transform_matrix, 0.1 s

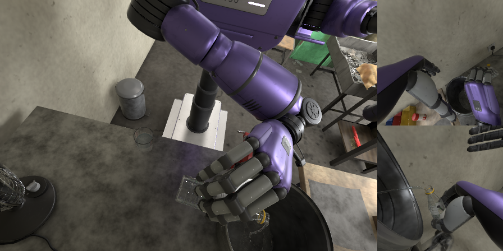R 853 43 322, 49 -71 -51, 71 -2 71, 52, tips 27 41 218, 37 118 219, 7 121 219, -22 113 213, -48 116 191. L 815 244 566, 0 0 -100, -100 0 0, 168, tips 26 19 216, 37 -182 218, 7 -183 219, -22 -184 213, -49 -181 180. Camera 968 -45 773, -55 -2 -83, -21 97 12
right matrix: 0.510 0.706 0.491 0.853 0.709 -0.022 -0.705 0.043 -0.487 0.708 -0.512 0.322; gripper: 0.052; thumb: 0.027 0.041 0.218; index: 0.037 0.118 0.219; middle: 0.007 0.121 0.219; ring: -0.022 0.113 0.213; little: -0.048 0.116 0.191
left matrix: 0.003 -1.000 -0.001 0.815 -1.000 -0.003 0.004 0.244 -0.004 0.001 -1.000 0.566; gripper: 0.168; thumb: 0.026 0.019 0.216; index: 0.037 -0.182 0.218; middle: 0.007 -0.183 0.219; ring: -0.022 -0.184 0.213; little: -0.049 -0.181 0.180

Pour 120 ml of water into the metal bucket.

right matrix: 0.510 0.707 0.491 0.853 0.710 -0.023 -0.704 0.043 -0.486 0.707 -0.513 0.323; gripper: 0.037; thumb: 0.028 0.067 0.212; index: 0.036 0.105 0.216; middle: 0.007 0.113 0.217; ring: -0.022 0.112 0.213
left matrix: 0.003 -1.000 0.000 0.815 -1.000 -0.003 0.004 0.244 -0.004 0.000 -1.000 0.566
